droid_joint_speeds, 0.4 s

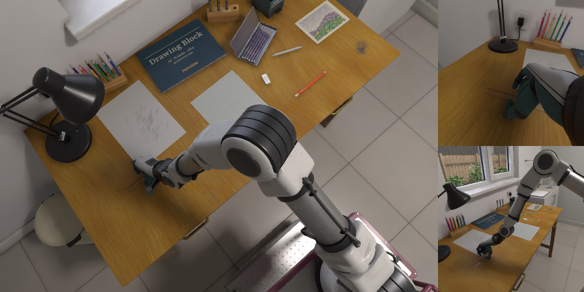R joints -3 53 22 107 3 -22 15, 888 187 17, 0 47 -88, 100 0 0, 17, tips 17 24 107, 17 70 108, 6 44 75, -10 40 66. Camera 543 60 981, 26 -15 -95, -63 -77 -5

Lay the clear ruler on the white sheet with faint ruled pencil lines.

[0.00, 0.09, 0.00, -0.05, -0.03, -0.03, -0.01, 0.82, 0.000, 0.000, 0.000, 0.000, 0.000, 0.000, 0.000, 0.000, 0.000, 0.000, 0.000, 0.000]
